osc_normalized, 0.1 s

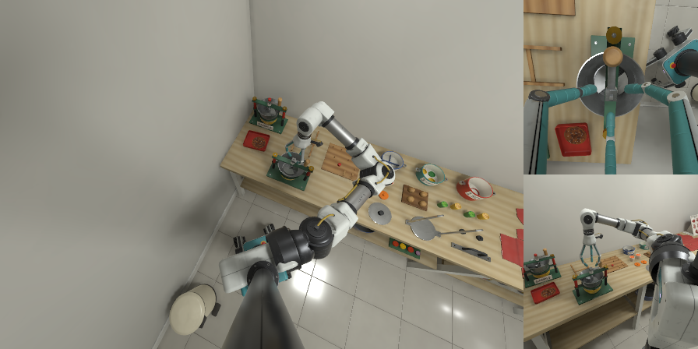R 436 -359 1046, 0 -1 -100, -35 94 -1, 52, tips 0 -32 199, 28 16 200, -28 16 200. Camera 48 -30 1891, 38 -12 -92, -32 -95 0

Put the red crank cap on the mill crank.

[-0.007, -0.033, 0.076, 0.000, 0.000, 0.000, 0.41, 0.000, 0.000, 0.000, 0.000, 0.000, 0.000, 0.000, 0.000, 0.000]
